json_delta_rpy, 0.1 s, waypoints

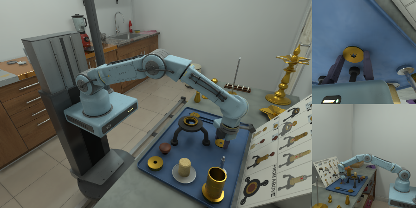R 740 82 17, 0 1 -100, 73 -68 -1, 49. Base. Camera 786 -509 552, -46 71 -52, 85 53 -3

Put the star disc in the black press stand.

{"arm": {"position": {"x": -0.4, "y": 0.2, "z": 14.5}, "rotation": {"roll": 0.2, "pitch": -0.1, "yaw": 0.4}, "grip": 0.61}, "base": {"forward": 0.0, "left": 0.5, "turn_left": 0.0}}
